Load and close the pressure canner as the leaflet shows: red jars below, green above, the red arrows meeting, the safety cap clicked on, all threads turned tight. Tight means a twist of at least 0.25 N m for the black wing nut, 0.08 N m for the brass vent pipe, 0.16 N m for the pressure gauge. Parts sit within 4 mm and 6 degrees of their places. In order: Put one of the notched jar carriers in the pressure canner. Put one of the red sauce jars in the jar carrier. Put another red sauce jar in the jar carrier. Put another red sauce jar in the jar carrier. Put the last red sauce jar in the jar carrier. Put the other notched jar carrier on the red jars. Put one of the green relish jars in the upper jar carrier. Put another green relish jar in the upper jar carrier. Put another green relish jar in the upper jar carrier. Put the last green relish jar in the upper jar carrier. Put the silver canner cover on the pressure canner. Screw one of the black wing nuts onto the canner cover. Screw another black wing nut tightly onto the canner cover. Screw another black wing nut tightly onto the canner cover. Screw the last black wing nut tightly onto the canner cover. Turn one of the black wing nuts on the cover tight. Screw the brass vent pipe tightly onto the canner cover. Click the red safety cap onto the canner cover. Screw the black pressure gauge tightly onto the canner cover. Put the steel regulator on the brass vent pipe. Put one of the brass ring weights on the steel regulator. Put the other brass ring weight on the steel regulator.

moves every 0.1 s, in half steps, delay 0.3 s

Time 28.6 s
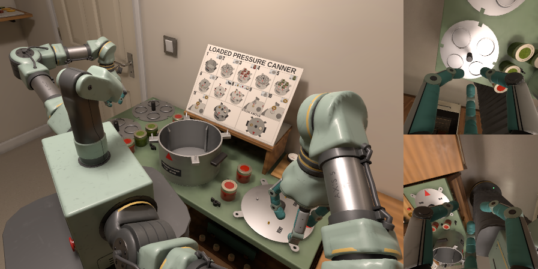C536 R544613334500600500402500479049t500465646i527516645m473516645e535585272 L400656524500600500597500524035t500529646i521488646m479488646e349595475

L497556499
L497550499e499524509
L497544499e499524509
L499530498
hold
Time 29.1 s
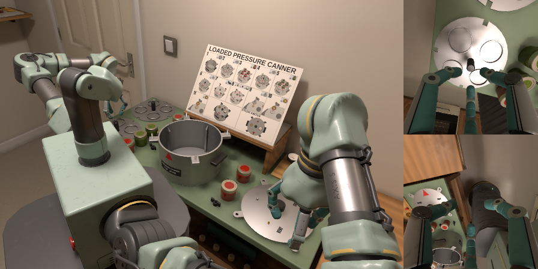C536 R544613334500600500402500478059t500462646i532519646m468519646e534585272 L399671525500600500597500524039t500528647i524486647m476486647e348600477

L499504498
hold
hold
hold
hold
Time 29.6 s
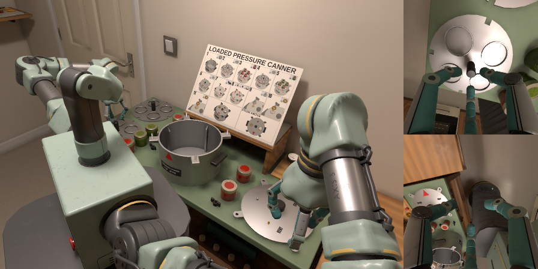C536 R544613334500600500402500478059t500462646i532519646m468519646e534585272 L399676525500600500597500524039t500528647i524486647m476486647e348603478

hold
R499496494
hold
L499496498
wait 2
L499512498t500495500i495503500m505503500
L501528497
L500540496t500495500i495503500m505503500
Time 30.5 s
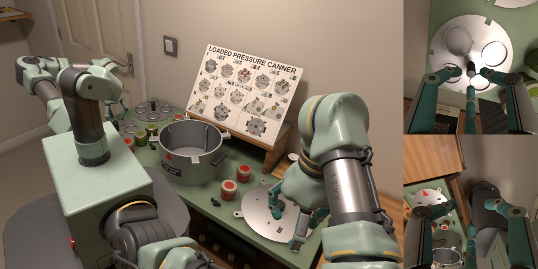C536 R544613334500600500402500478059t500462646i532519646m468519646e534585271 L399676525500600500597500524039t500528647i524486647m476486647e348603478

L500540496t500495500i495503500m505503500
L498526496t500495500i495503500m505503500
L499512498t500495500i495503500m505503500
Lt500495500i494503500m505503500
Lt500497500i499501499m501501499
